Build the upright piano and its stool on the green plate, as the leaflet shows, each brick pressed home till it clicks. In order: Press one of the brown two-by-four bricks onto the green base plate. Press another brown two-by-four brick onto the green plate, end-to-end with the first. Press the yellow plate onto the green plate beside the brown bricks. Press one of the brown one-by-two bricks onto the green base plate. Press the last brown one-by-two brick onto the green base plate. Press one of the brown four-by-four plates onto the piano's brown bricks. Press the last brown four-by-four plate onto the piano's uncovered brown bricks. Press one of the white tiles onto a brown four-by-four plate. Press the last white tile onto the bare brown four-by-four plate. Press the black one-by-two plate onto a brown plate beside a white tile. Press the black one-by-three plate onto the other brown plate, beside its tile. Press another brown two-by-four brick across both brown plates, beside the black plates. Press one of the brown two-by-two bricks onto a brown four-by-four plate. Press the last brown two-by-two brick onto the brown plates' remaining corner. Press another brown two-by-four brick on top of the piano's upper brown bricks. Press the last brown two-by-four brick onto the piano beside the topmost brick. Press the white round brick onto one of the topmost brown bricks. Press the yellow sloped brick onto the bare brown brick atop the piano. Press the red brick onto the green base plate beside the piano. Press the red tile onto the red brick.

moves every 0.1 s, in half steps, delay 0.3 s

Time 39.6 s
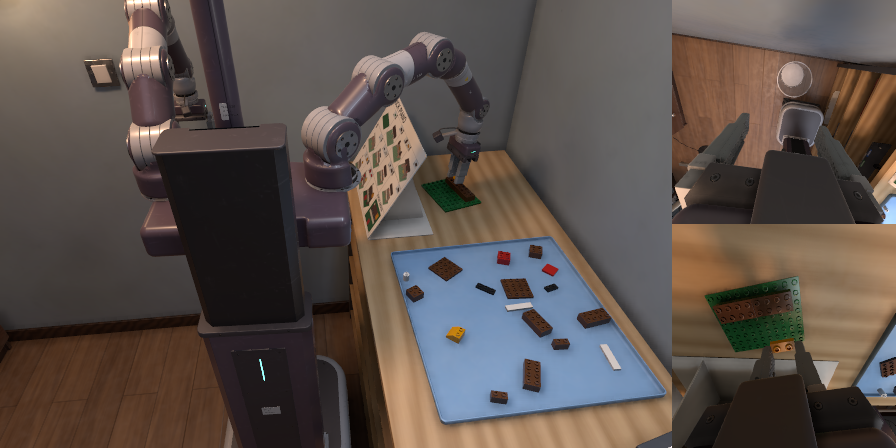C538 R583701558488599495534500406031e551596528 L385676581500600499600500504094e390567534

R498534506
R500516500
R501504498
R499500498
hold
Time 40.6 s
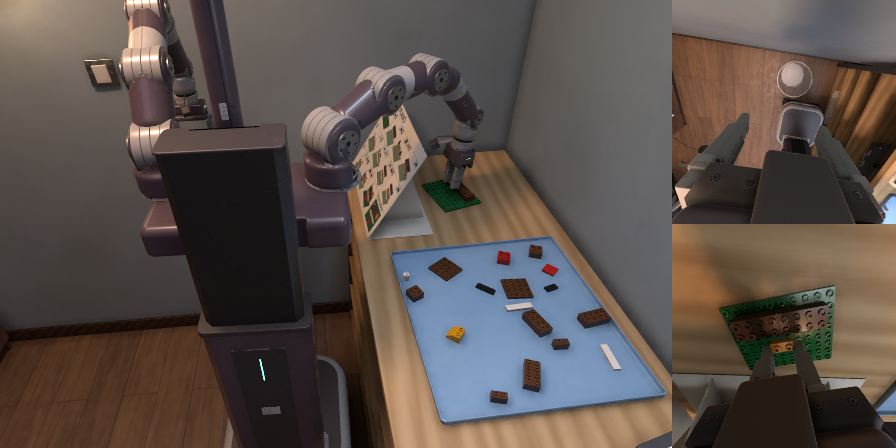C538 R583712566488599496534501406031e551609533 L385676581500600499600500504094e390567534

R500512500
R499508498
R499508498
R497510497
hold
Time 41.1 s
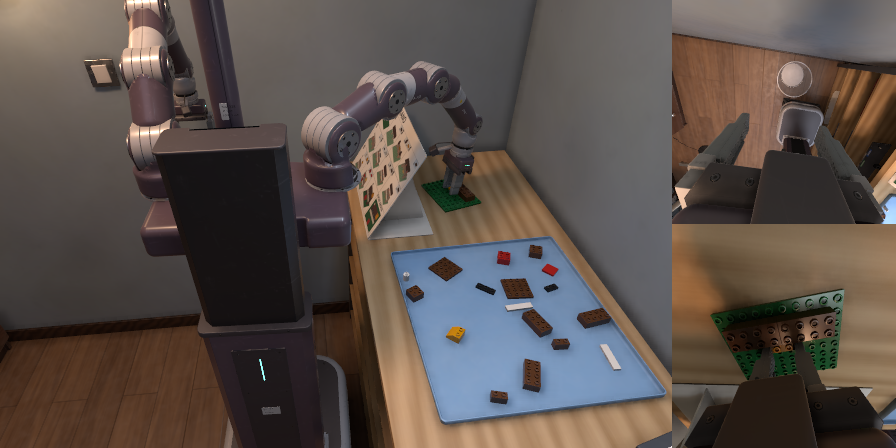C538 R583717566488599496534500406031e551615533 L385676581500600499600500504094e390567534

R497508497
hold
hold
R499504498
R499498498500500500510
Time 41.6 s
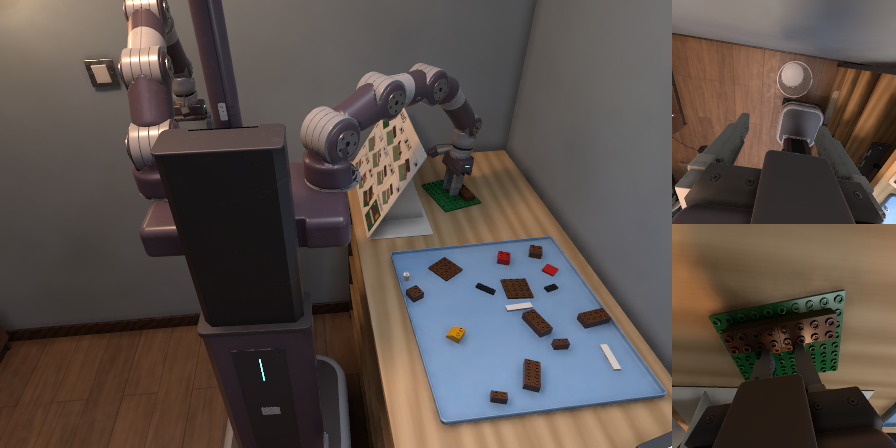C538 R583718566489599496534500406031e551616533 L385676581500600499600500504094e390567534

R499498498500500500508
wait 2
R496496499
R496486499501500498500
R499474498501500496500
R501478498503500490500
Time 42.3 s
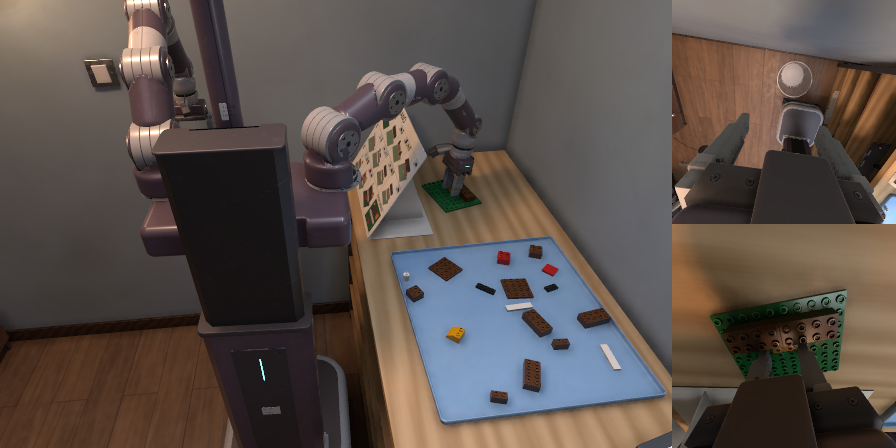C538 R583718566489599496534500406039e551615533 L385676581500600499600500504094e390567534

R501490498506500487500
R498496499505500489500
R498496499503500490500
R498496499502500494500
hold
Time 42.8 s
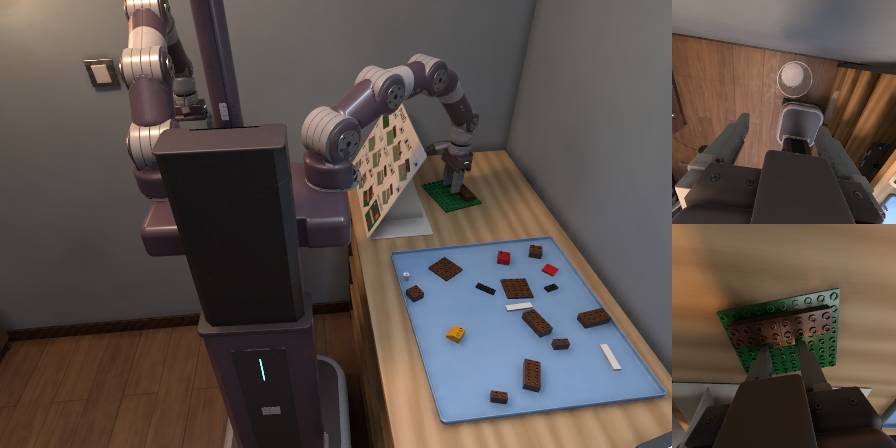C538 R583715566495600498534500406039e550609533 L385676581500600499600500504094e390567534

R499498498
R499498498500500500474
R499498498
hold
hold
